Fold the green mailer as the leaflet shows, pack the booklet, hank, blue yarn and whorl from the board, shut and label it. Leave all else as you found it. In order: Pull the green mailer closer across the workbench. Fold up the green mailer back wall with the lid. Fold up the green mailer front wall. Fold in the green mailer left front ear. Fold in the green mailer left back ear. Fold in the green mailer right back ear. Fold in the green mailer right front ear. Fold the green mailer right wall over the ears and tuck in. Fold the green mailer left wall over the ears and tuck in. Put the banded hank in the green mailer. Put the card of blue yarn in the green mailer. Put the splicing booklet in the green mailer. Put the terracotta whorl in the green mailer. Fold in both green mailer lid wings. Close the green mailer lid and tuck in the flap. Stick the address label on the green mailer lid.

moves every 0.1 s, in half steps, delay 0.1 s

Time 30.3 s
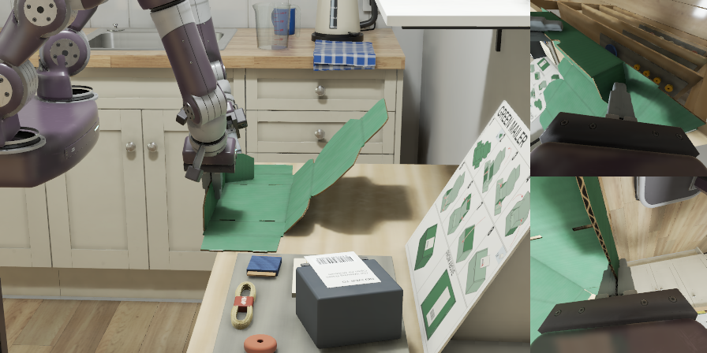C517 R475634659502588547400499508007e444521630 L488634701529572437505564576000e448526733

L509496449
L494498451
L480498454
L472498459
L463498468
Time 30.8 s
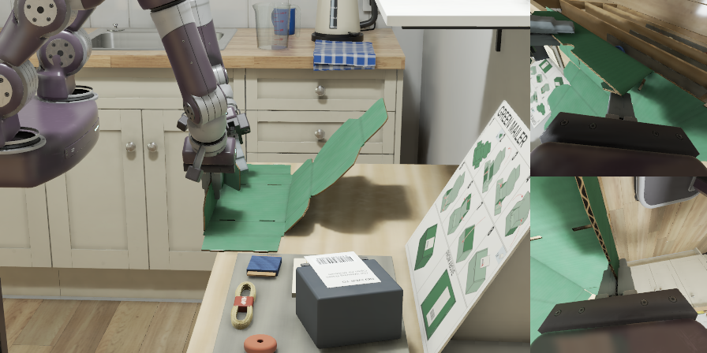C517 R475634658502588547400499507007e444521630 L487633690530572437505564576000e448526726

L464498481
L498500504
L532500523
L538500542
L527500557
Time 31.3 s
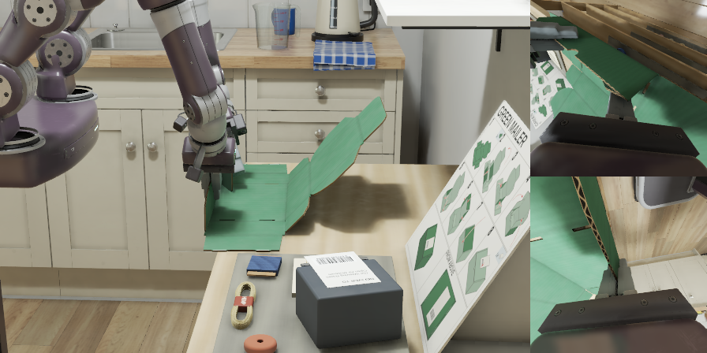C517 R474634659501588547400498506007e444521630 L488633691530572437505565576000e448526726

L510500567
L503500573
L528500567502504504500
L559500558501508510500
L576502551503508512500
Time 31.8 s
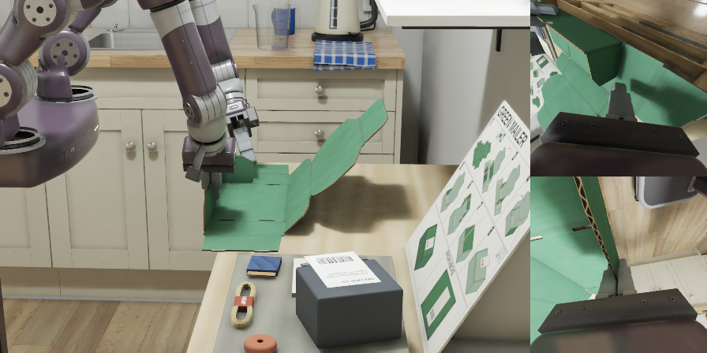C517 R474634659502588547400499506007e444521630 L496634710525573436505565576000e452529739

L578504543503508510500
R500502500500500500500 L584506528501508510500
L587508512501510510500
L591510496501510510500
L586512480501508510500
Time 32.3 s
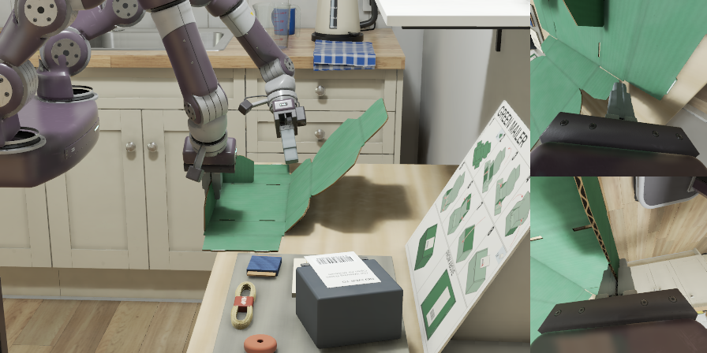C517 R475634659502588547400498506007e444521630 L519636717510575435505565576000e464546741

L559512447501508510500
L525506426501508508500
L491486449
L469470487500500500500
L474474502
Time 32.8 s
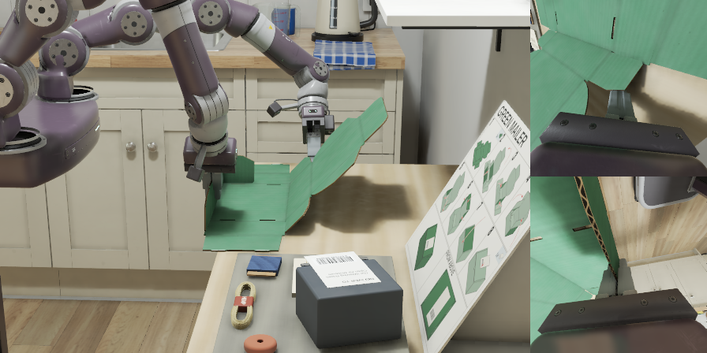C517 R475634659501588547400498506007e444521630 L524635706501577436505564577000e468551735

hold
hold
hold
L471474483
L447454467
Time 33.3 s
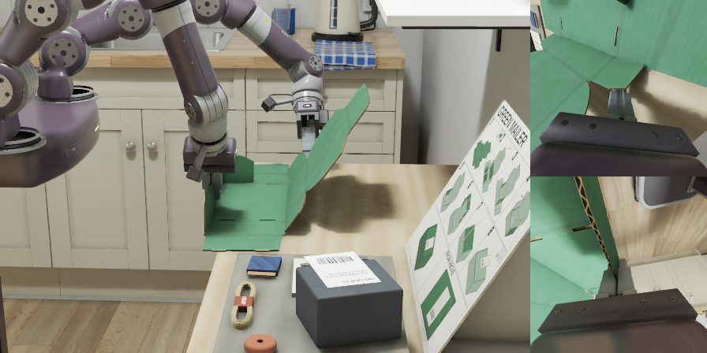C517 R475634659501588547400498506007e444521630 L523634706501576436505564576000e467550735

L447462447499496494500
L458482436499492490500
L470504437499492490500
L481520444499492490500
L492530453499494492500
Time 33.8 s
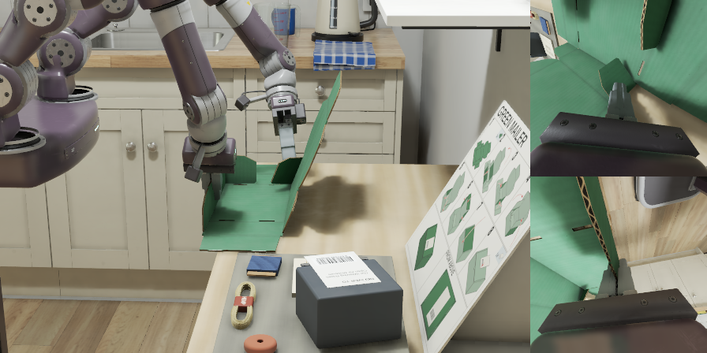C517 R475634658502588547400498508007e444521630 L512630690513576436505564577000e459533725

L503532462499496494500
L513532471498496496500
L514526481
L496504500
L478482518500502500500
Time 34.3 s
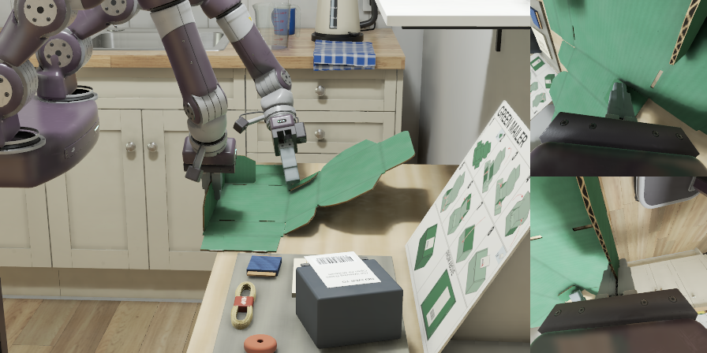C517 R475634658502588547400498507007e444521630 L514637683517575436505564576000e462538721

L472474540499506506500
L473478558501508510500
L477492578501506508500
L482506587500502500500
L493500556498496478500
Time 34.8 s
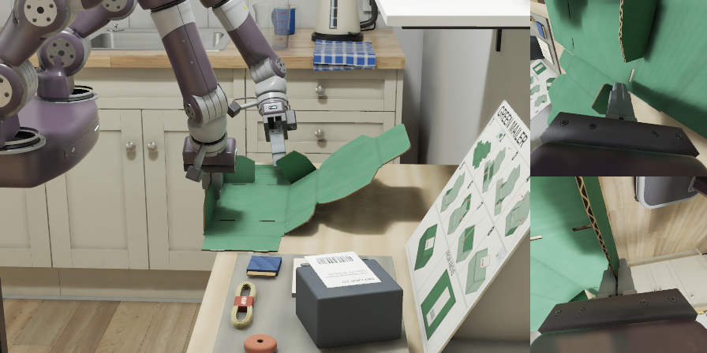C517 R475634658502588547400498507007e444521630 L507633701511575435506565576000e459534732

L501486516496492455500
L504480500503490448500
R496500500 L506478499511486449500
L508476497518482453500
L510476497526478458500
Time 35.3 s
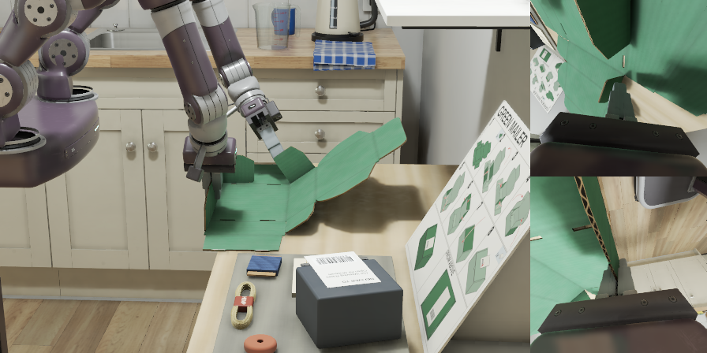C517 R475634659502588547400499506007e444521630 L509628703551565444524552582000e450528731

L510476499533478467500
L508474499538478477500
L508474499539480492500
L510474497538484501500
L510474497531490509500
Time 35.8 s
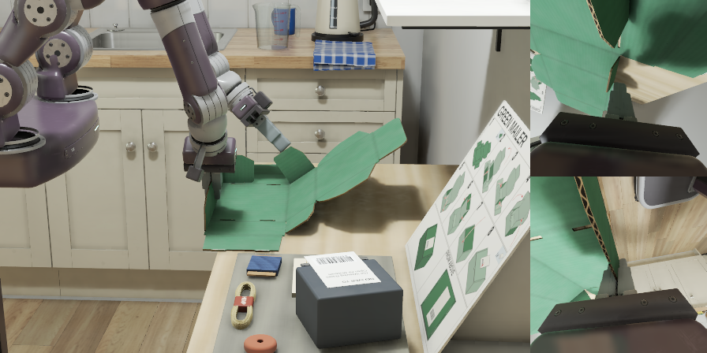C517 R475634659502588547400499506007e444521630 L512623703569568475515520597000e440523720

L508476497525494514500
Re504502500 L507480491519496514520e482496482
L507490472509500509500e496500480
Re504500500 L509496463502500502537e514498477
L509502471e518502480
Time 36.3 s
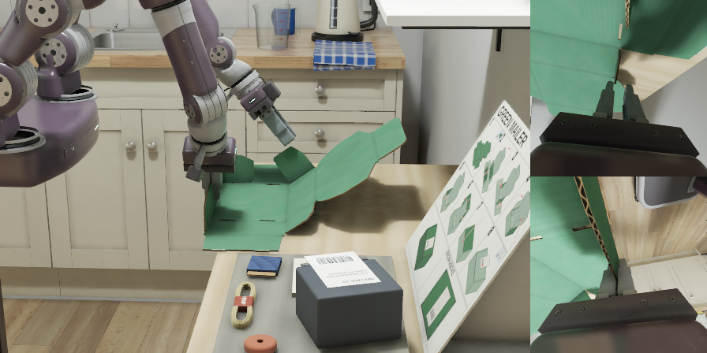C517 R475634659502588547400499506007e444521630 L514619699562578490510505599035e435520714

L504506480500500500500
L501502490
hold
hold
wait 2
L510514501
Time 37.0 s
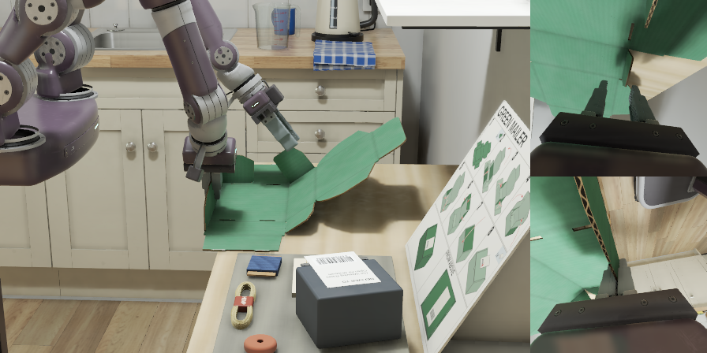C517 R475634659502588547400498506007e444521630 L515620695562578491510504599040e437520711

L520530504500498498500
L524536504
L522536504
L522536504498498498500
L520534504498498496500
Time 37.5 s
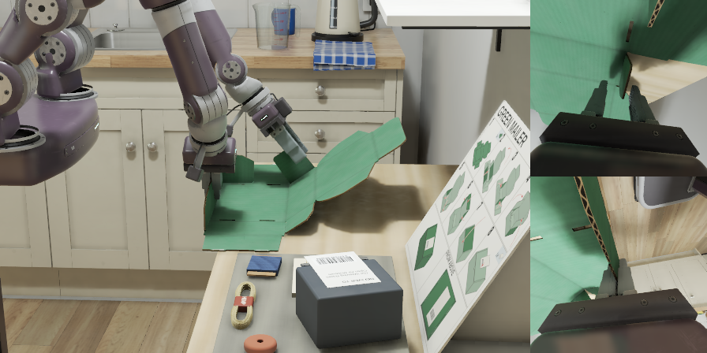C517 R475634659501588547400498506007e444521630 L520628696563577491509504600040e443527710

L512520503
hold
hold
L498498500500500500497
hold
